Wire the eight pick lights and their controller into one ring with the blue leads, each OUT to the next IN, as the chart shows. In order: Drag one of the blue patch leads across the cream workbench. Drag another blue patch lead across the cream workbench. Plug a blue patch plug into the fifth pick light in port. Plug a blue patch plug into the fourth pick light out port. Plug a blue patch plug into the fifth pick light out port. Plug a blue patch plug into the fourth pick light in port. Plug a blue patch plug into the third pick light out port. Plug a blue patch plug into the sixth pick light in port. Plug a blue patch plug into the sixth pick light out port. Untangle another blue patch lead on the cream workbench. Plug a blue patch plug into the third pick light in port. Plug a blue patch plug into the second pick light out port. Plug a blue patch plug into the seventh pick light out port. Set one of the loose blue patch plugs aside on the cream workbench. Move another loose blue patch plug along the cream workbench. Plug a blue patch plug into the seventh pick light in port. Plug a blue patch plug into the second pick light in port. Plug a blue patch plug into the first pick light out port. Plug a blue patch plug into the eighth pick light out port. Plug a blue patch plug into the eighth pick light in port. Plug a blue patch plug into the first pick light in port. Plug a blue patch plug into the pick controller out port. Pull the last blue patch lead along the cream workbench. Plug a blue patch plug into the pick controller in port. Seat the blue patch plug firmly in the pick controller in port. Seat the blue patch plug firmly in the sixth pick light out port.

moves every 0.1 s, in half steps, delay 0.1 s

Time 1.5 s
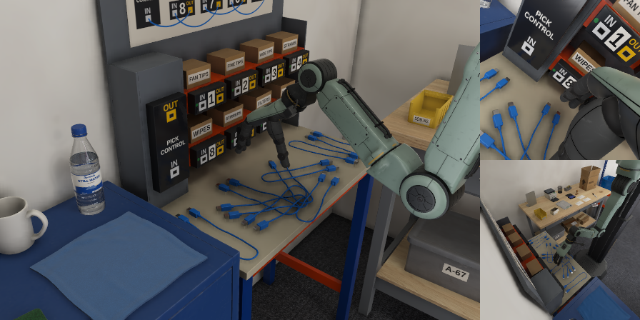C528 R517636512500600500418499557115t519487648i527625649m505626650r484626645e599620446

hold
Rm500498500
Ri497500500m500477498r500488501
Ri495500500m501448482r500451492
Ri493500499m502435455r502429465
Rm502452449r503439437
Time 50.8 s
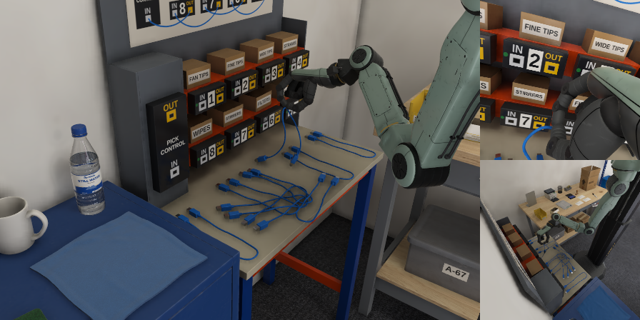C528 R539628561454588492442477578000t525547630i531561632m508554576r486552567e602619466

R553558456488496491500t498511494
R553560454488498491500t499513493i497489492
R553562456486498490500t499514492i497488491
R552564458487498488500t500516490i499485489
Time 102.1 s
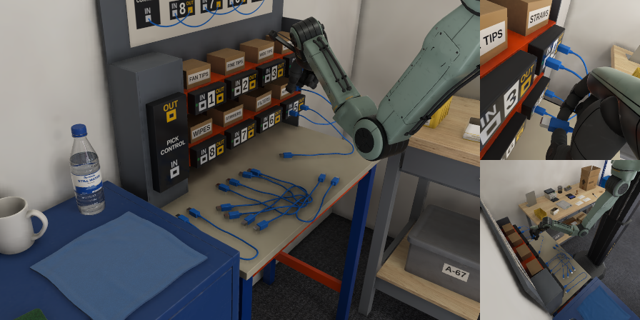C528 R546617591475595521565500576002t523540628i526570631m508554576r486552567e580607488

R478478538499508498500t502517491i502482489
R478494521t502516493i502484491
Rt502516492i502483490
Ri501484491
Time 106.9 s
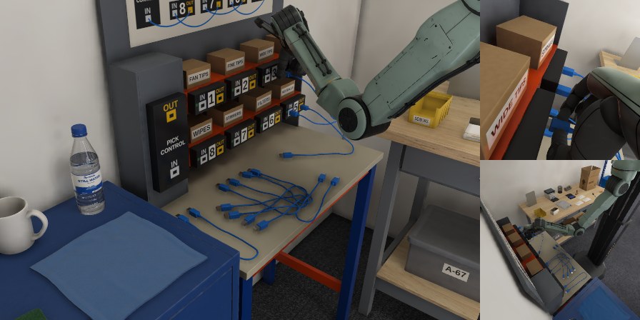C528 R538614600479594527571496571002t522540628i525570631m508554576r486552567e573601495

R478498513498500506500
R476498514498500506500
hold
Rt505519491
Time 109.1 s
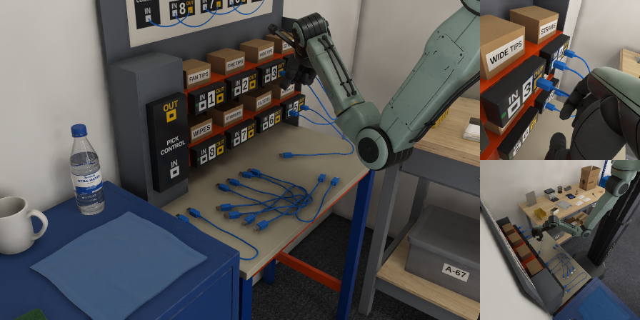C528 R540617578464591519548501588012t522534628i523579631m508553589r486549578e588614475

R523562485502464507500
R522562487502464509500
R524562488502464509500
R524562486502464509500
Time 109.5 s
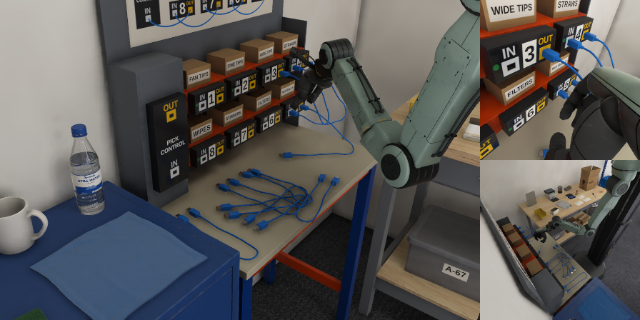C528 R544631574455589509522501598012t522534628i523579631m508553589r486549580e597618466

R524566488502466507500
R521582497502474507500
R521600508503484505500
R517606515501492502500
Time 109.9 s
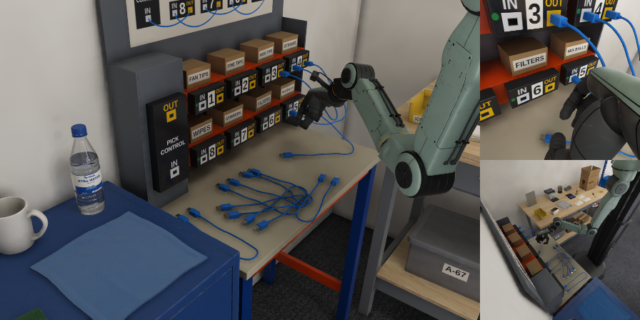C528 R549647572450587499499500600012t522534628i523579631m508553589r486549580e602620461

R511600520
R496574524
R481546524
R483520516
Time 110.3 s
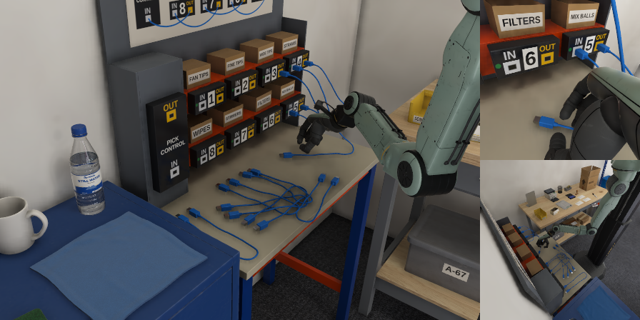C528 R549666577449586498497500600012t522534628i523579631m508553589r486549580e601619465

R494506507
hold
hold
hold
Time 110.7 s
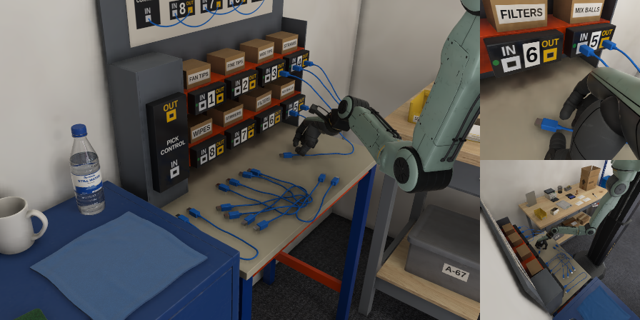C528 R548667578450587499497500600012t522534628i523579631m508553589r486549580e601619466

hold
hold
hold
hold
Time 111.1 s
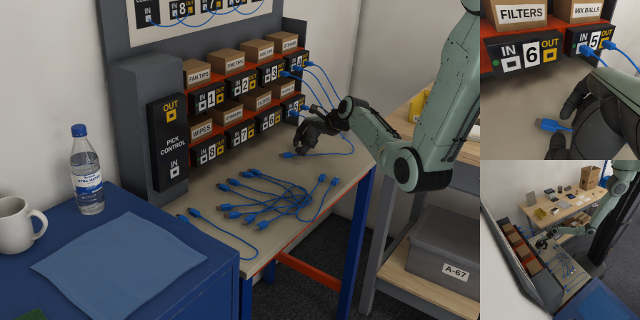C528 R548667578450587499497500600012t522534628i523579631m508553589r486549580e601619466

hold
hold
hold
hold
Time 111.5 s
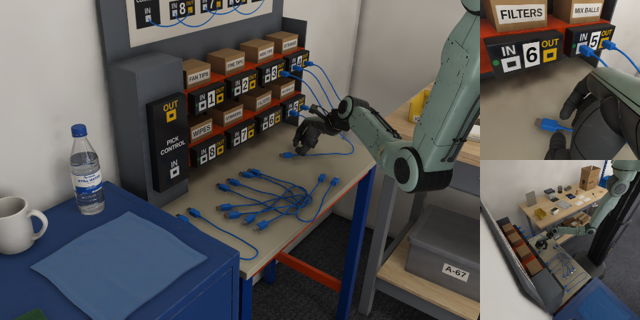C528 R548667578450587499497500600012t522534628i523579631m508553589r486549580e601619466

hold
hold
hold
hold
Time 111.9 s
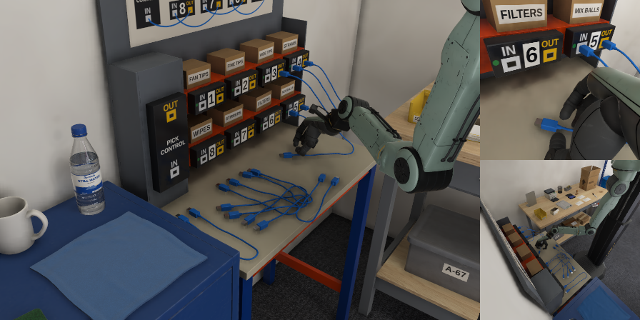C528 R548667578450587499497500600012t522534628i523579631m508553589r486549580e601619466

hold
hold
R489512511500498500500
R475526522500496500500
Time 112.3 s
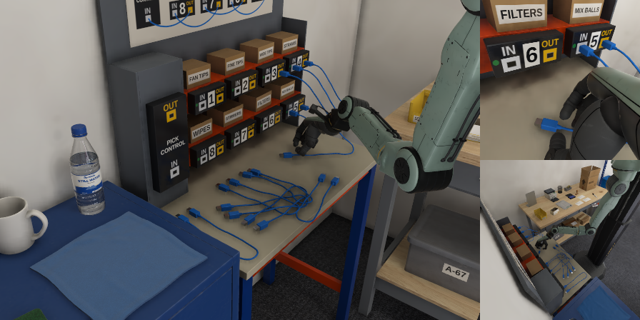C528 R548668579450587499497500600012t522534628i523579631m508553589r486549580e600618467

R473534526
R480538522500498500500
R489532511
R498524501
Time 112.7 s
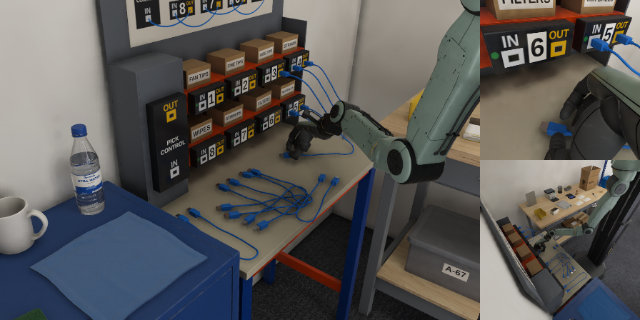C528 R543676584450586497495501600012t522534628i523579631m508553589r486549580e598616473

R502514499
hold
hold
Rt499501500i500499500
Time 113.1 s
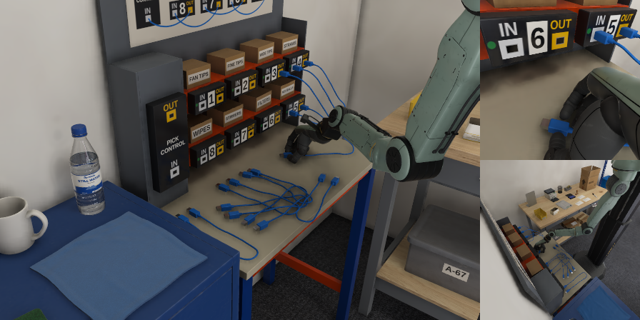C528 R543677584450586497495500600012t523534628i524578630m508553589r486549580e598616474

R502506499t499505501i500496501
hold
Ri500495500
Ri500495500
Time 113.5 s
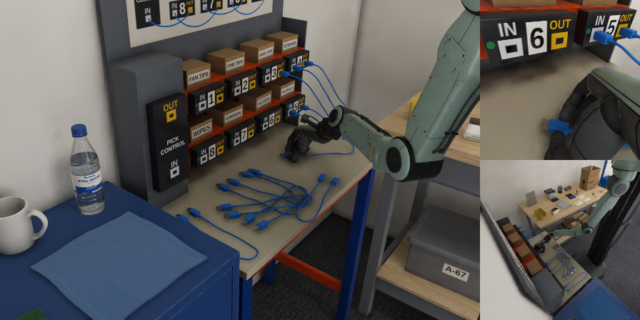C528 R543677584450586498495500600006t523538629i524575631m508553589r486549580e598616473

R501502498t499501500i501495500
R500484500t499501500i501495500
R500462500500504500500t500501498i501496498r500500499
R501454498500516500500t501509495i502490494m500500496r500500496
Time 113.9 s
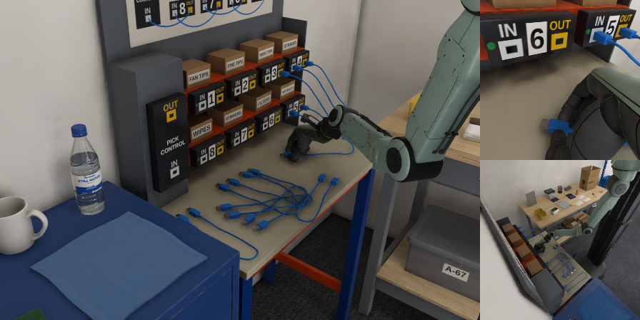C528 R543675584450586498495500600004t522538629i524570631m508553589r486549580e598617472

R501462496500526500500t501512494i502488493
R499468498500532500500t501514494i502487493r500500496
R499472498498534499500t502515494i503485492m500500496r500500497
R497474497501532498500t502517492i503484490m500500496r500500497
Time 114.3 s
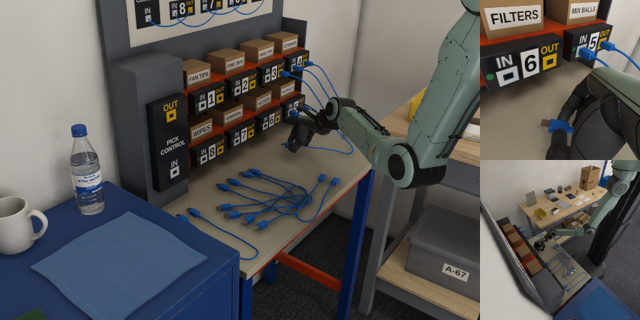C528 R543666584450586508516500599002t522540628i524570630m508553585r486549575e598618467

R493474494501532498500t502518491i503482489r500501497
R489474489500534500500m500500496r500501497
R483474485500534500500t502520490i498481489r500501497
R482474483501532498500i503481488m500500496r500501497
